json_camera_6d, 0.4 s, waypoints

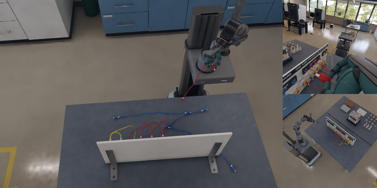R 354 -132 1300, 11 92 39, -99 13 -4, 3, tips 15 27 90, 15 47 92, 6 38 53. Base. Camera 1574, -3 -54 -84
{"arm": {"position": [0.354, -0.132, 1.300], "rotation": [0.089, 0.377, -0.922, -0.990, 0.134, -0.041], "gripper": 0.003, "thumb": [0.015, 0.027, 0.090], "index": [0.015, 0.047, 0.092], "middle": [0.006, 0.038, 0.053]}, "base": [0.000, 0.000, 0.000]}

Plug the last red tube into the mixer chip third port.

{"arm": {"position": [0.521, -0.090, 1.288], "rotation": [0.054, 0.299, -0.953, -0.992, 0.126, -0.017], "gripper": 0.000, "thumb": [0.017, 0.042, 0.082], "index": [0.018, 0.034, 0.083], "middle": [0.006, 0.037, 0.054]}, "base": [0.000, 0.000, 0.000]}
